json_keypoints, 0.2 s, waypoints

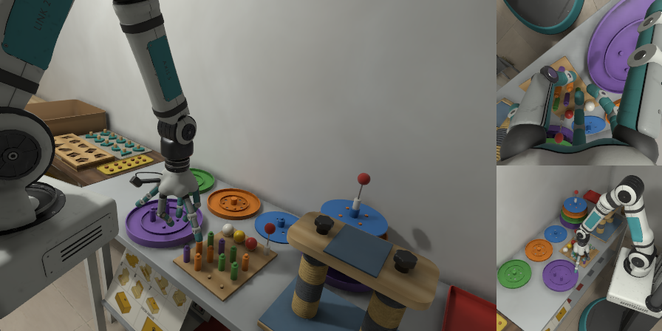R 394 -71 116, 1 1 -100, 98 -22 0, 26, tips 0 -21 146, 111 -36 131, 12 17 146, -12 17 147, -112 -36 130. Base. Camera -172 -459 583, 86 31 -40, 37 -92 9
{"arm": {"points": [393.4, -72.1, 236.5, 371.7, -66.2, 116.3, 416.8, -76.3, 116.6], "thumb": [0.0, -21.3, 146.4], "index": [111.5, -36.1, 130.5], "middle": [12.4, 16.9, 146.3], "ring": [-12.3, 17.2, 146.6], "little": [-112.3, -36.5, 129.6]}, "base": [0.0, 0.0, 0.000]}

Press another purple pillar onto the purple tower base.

{"arm": {"points": [375.6, -106.5, 222.7, 353.4, -101.5, 102.6, 398.5, -111.6, 102.8], "thumb": [0.0, -21.2, 146.7], "index": [112.9, -36.8, 129.0], "middle": [12.2, 16.8, 146.4], "ring": [-12.4, 17.5, 146.8], "little": [-112.8, -36.7, 129.7]}, "base": [-0.4, -0.4, 0.000]}
